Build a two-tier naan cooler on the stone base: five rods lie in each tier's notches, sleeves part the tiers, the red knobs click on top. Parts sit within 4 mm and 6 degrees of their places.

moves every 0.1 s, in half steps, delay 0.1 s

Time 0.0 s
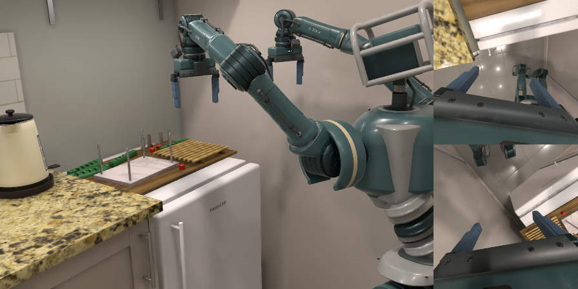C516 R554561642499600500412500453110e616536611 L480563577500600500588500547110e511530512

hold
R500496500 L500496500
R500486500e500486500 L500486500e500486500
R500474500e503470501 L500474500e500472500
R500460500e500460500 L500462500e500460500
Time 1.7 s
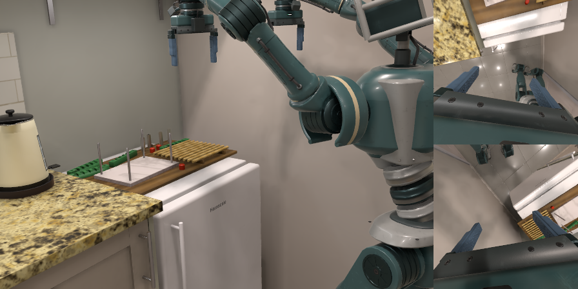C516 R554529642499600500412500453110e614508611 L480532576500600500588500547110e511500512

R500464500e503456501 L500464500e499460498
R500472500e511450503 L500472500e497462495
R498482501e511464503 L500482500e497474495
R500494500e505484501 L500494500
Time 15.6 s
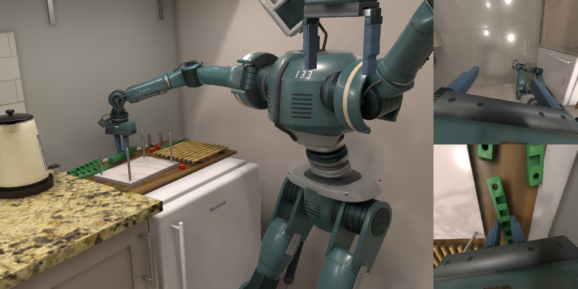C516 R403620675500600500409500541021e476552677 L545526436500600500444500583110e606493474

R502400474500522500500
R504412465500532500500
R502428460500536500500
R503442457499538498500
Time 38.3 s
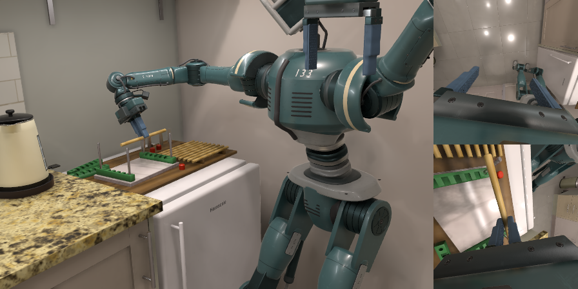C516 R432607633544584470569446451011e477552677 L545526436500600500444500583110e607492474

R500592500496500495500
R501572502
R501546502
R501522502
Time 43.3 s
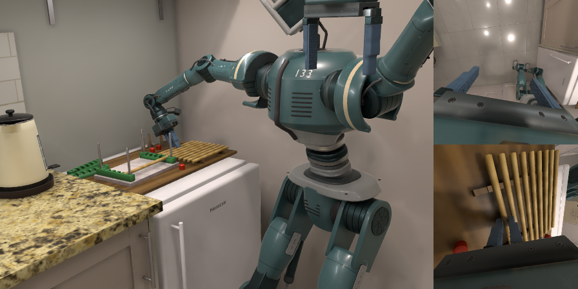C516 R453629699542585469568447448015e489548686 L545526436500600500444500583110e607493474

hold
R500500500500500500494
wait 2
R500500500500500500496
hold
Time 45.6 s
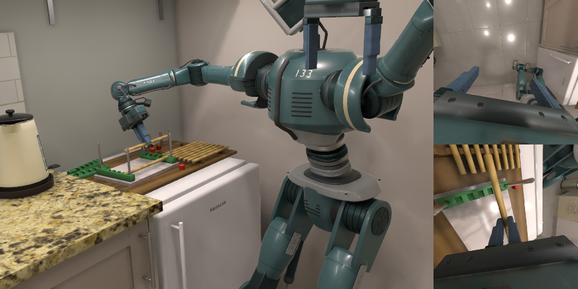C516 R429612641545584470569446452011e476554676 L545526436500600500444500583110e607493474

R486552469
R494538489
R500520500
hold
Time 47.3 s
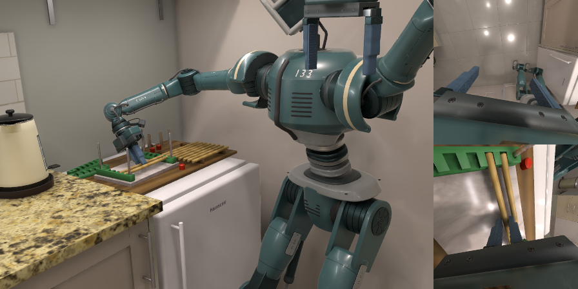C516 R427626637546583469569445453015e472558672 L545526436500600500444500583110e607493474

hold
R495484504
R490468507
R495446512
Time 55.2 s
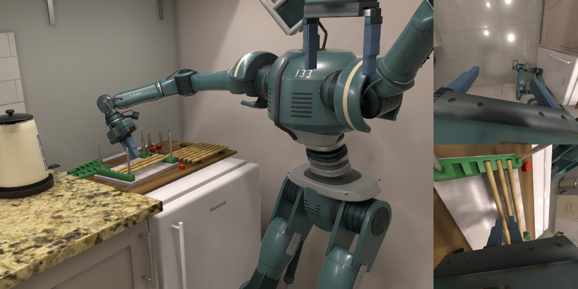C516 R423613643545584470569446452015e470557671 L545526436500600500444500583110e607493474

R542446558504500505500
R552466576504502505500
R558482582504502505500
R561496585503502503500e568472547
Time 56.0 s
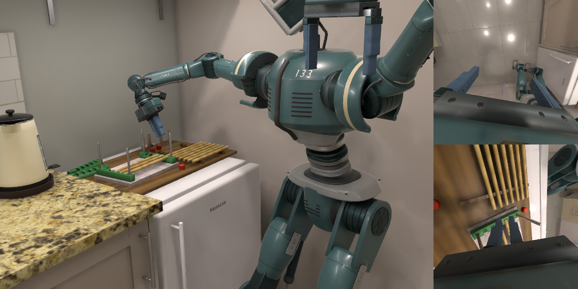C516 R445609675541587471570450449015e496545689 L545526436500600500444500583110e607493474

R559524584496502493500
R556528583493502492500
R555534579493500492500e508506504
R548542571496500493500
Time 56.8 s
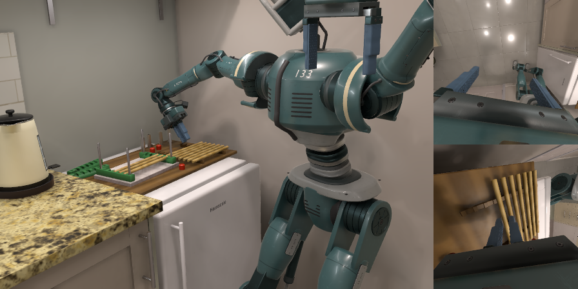C516 R464623701547581465564441451015e498546689 L545526436500600500444500583110e607493474

hold
hold
hold
R499506490
R498514480
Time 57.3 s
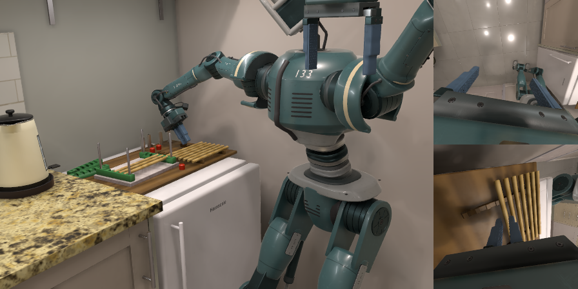C516 R463624700547581465564442451015e497546689 L545526436500600500444500583110e607493474

R497520470
R495522464
R494518468
R495514478
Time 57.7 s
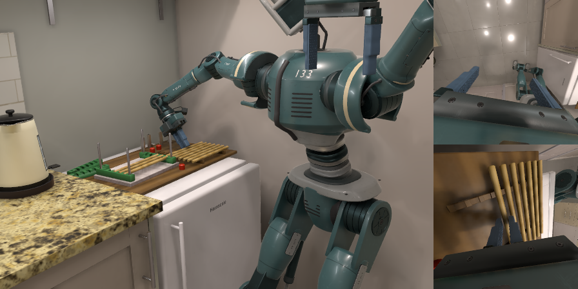C516 R462628694547581465564441451015e497546689 L545526436500600500444500583110e607493474

R498508488
hold
R499500498
R500500500500500500494
hold
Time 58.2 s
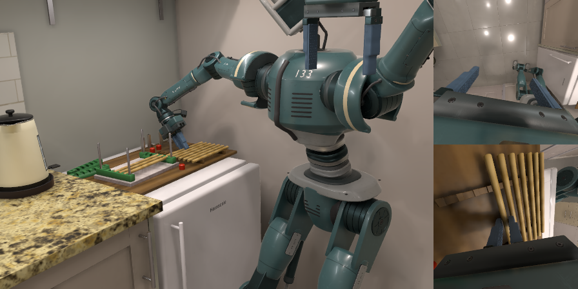C516 R462629692547581465564442451015e496546689 L545526436500600500444500583110e607493474

hold
R500500500500500500496
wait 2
R500482500
R497464499501500502500
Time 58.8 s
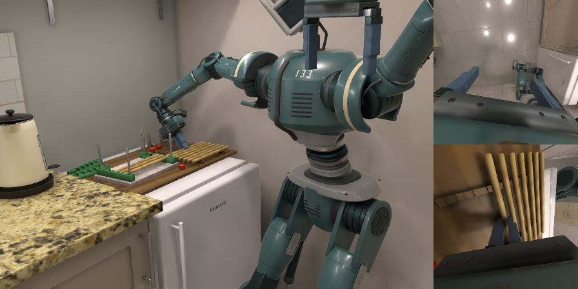C516 R462629692547581465564441451011e497546689 L545526436500600500444500583110e607493474

R489446487503500503500e526490510
R476438472503500503500
R457440451504498507500
R442450437507498510500
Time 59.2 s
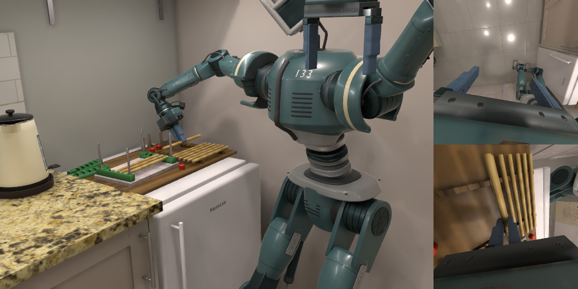C516 R457616687544584468567445450011e501543690 L545526436500600500444500583110e607493474

R434456427507498510500
R431462423504498507500
R431470421501498504500
R428476420500498500500
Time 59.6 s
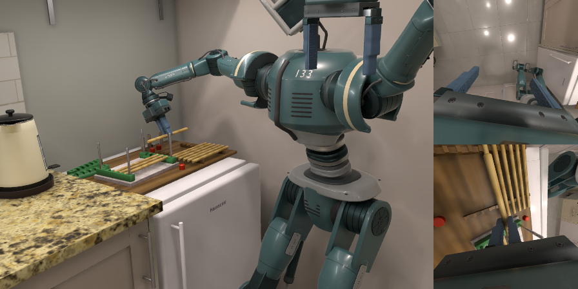C516 R442608671540587472570451449011e494545688 L545526436500600500444500583110e607493474

R428484420499498496500
R427494418496498495500
R430510420494498496500
R436528424494498496500
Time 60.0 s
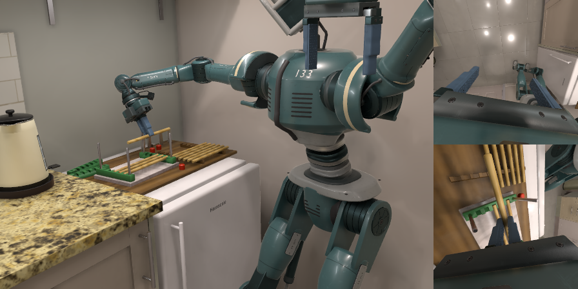C516 R429606656543586471570448450011e477553678 L545526436500600500444500583110e607493474

R450550443496498495500e437528441
R465566463
R482558483499500498500
R496542495
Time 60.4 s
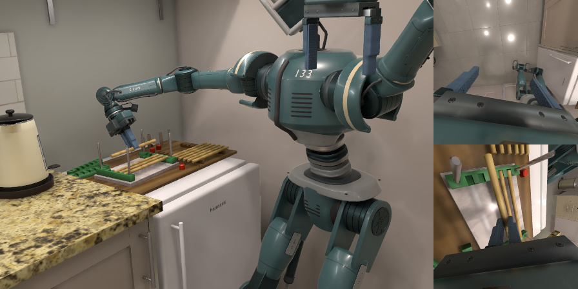C516 R419617645546583469568445452011e467558667 L545526436500600500444500583110e607493474

R500520500
R500506500
hold
hold
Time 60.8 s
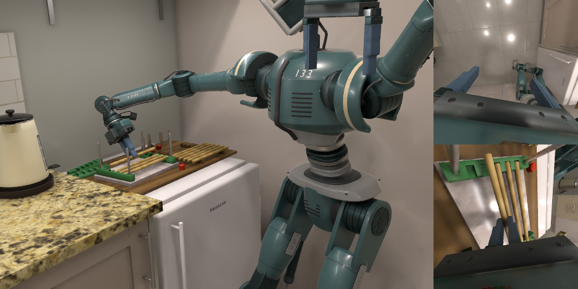C516 R419621645546583469568445452011e467559666 L545526436500600500444500583110e607493474

R496508495
R493518492498500501500
R496522493
R497520499
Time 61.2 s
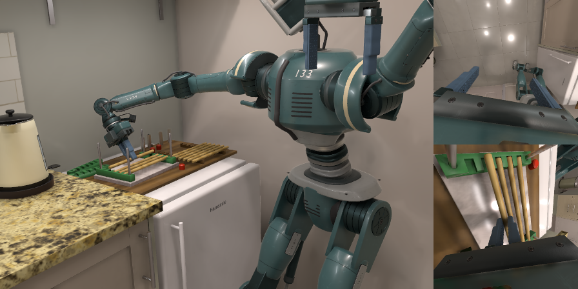C516 R418623643546583469568444453011e465560665 L545526436500600500444500583110e607493474

R500516500
R500510500500500500510
R500504500500500500504
hold
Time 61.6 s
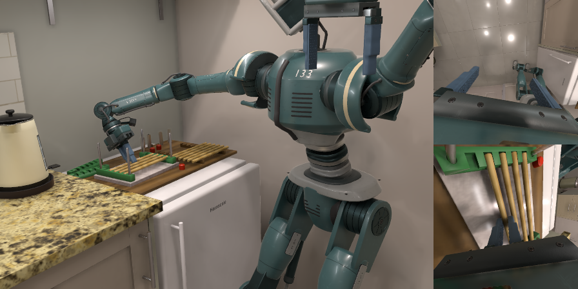C516 R418626643546583469568444453015e465561664 L545526436500600500444500583110e607493474

hold
hold
hold
R495484504
R490464507501500502500
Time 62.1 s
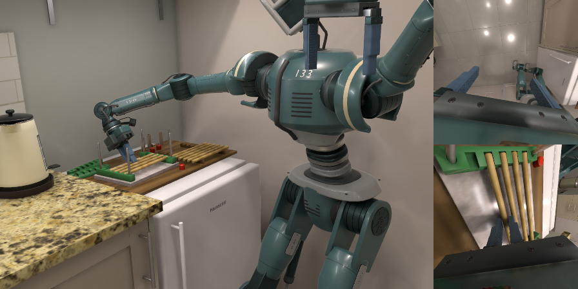C516 R418626644546583469568444453015e465561664 L545526436500600500444500583110e607493474

R494438508503500503500
R506420511504500507500
R528422529507500508500
R548438550507500508500
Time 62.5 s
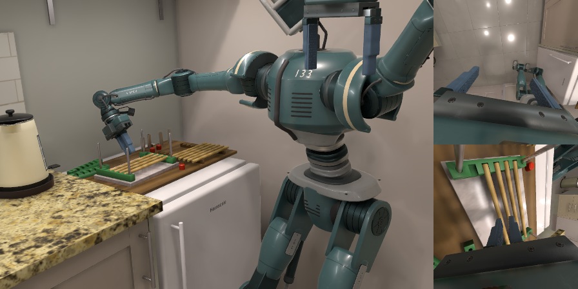C516 R419610647542586471571449451015e470555671 L545526436500600500444500583110e607493474

R564460568504502507500
R570476574502502506500
R575492577501502502500
R576502579499502496500
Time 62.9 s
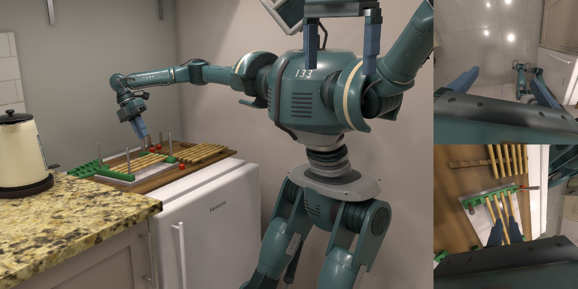C516 R431604660538589473572454449015e487548684 L545526436500600500444500583110e607493474

R574510579496502493500
R573514577494502494500e557482526
R573522577495502491500e553492521
R573526575495502491500
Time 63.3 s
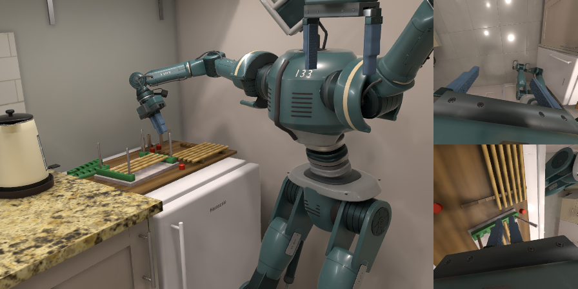C516 R449607678542586469569448449015e499544690 L545526436500600500444500583110e607493474

R571534576495502491500
R568542573496502493500
R560552563496500495500
R548556550496500495500
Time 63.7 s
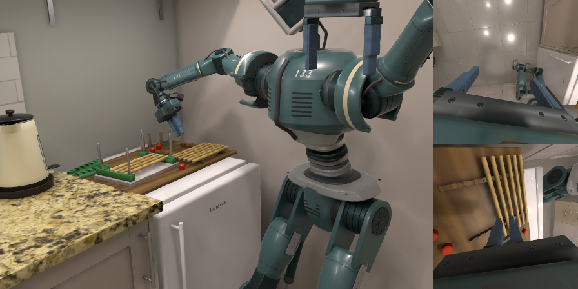C516 R462614692545582466566443450015e505543692 L545526436500600500444500583110e607493474

R529548531
R511536513e494516500
R503520503e498512501
Re500504500
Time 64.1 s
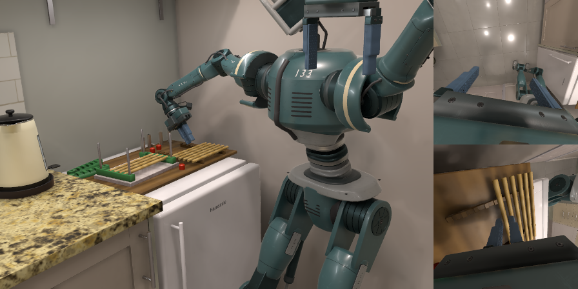C516 R468624697547581465565441451015e504545692 L545526436500600500444500583110e607492473

hold
hold
R497504490
R496510480
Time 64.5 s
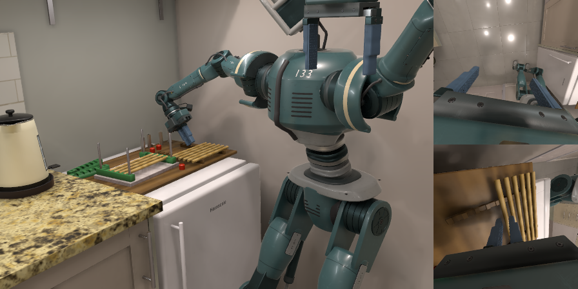C516 R468624697547581465565442451015e504545691 L545526436500600500444500583110e607493474

R495518470
R495522466
R495518470
R495512478
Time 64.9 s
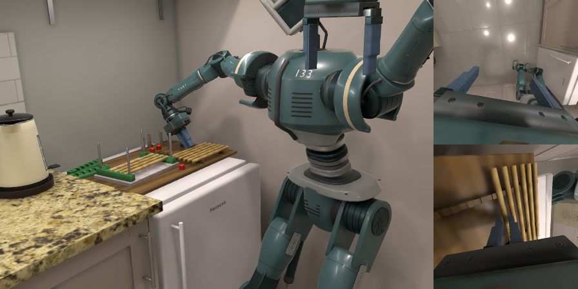C516 R467628691547581465565441451015e503545691 L545526436500600500444500583110e607493474

R498508488
R498504494
hold
R500500500
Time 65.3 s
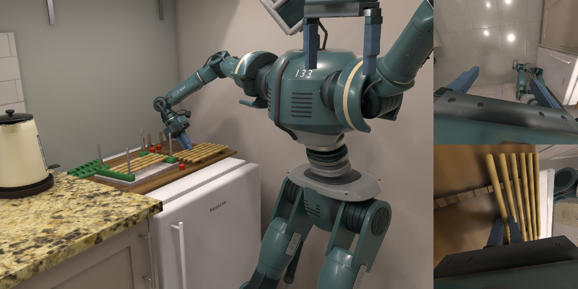C516 R466629689547581465565442451015e502546691 L545526436500600500444500583110e607493474

R500500500500500500494
hold
R500500500
R501500502500500500496
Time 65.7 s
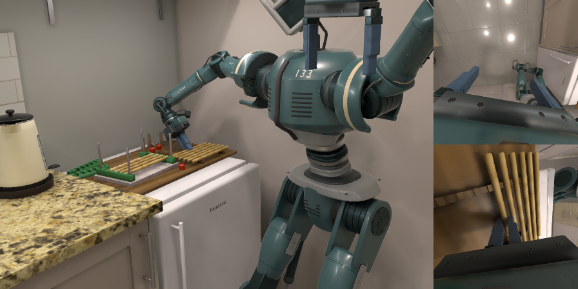C516 R466629689547581465565441451011e502546691 L545526436500600500444500583110e607493474

hold
hold
R500500500
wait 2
R500484500
R497464499
R488448489503500501500
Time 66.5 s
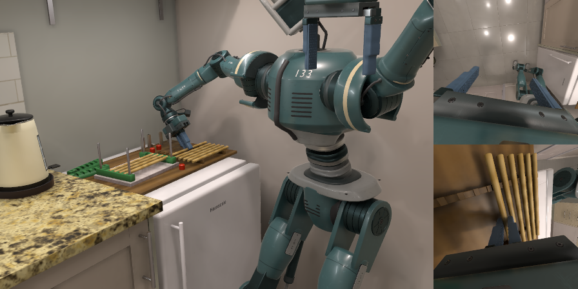C516 R466626689547581465565442451011e503544691 L545526436500600500444500583110e607493474

R474440477503500503500
R452440463504500507500
R435446449505498509500e482506495
R425452442507498510500e472514492
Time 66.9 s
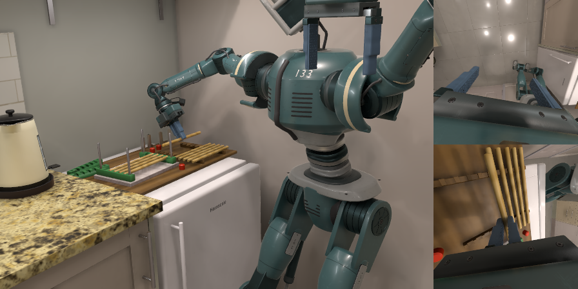C516 R455612680542585469568447449011e503543691 L545526436500600500444500583110e607493474

R422456439508498512500
R422460439508498512500
R422462439508498512500
R419464438508498512500
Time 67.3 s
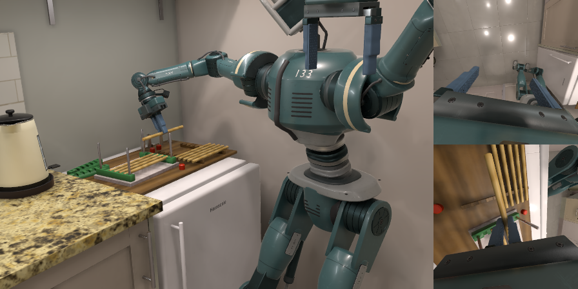C516 R438603667535590475573457447011e494546688 L545526436500600500444500583110e607493474

R419468438508498512500
R419472438507498510500
R419476438507498510500
R430488445504498507500
